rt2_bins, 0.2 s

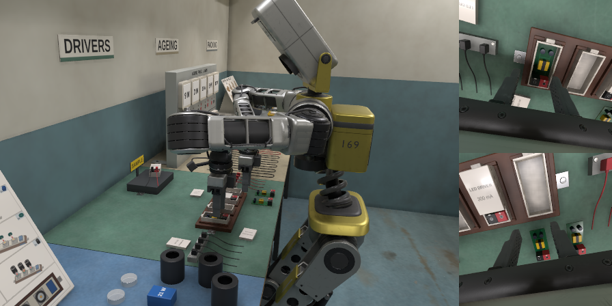R 239 -94 61, 0 0 -100, 1 -100 0, 47. L 286 120 63, 1 0 -100, -1 -100 0, 49. Base. Camera 61 1097 545, 19 -94 -29, -98 -21 4

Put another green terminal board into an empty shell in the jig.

0 128 128 127 128 128 128 146 154 147 133 128 128 127 121 128 128 128
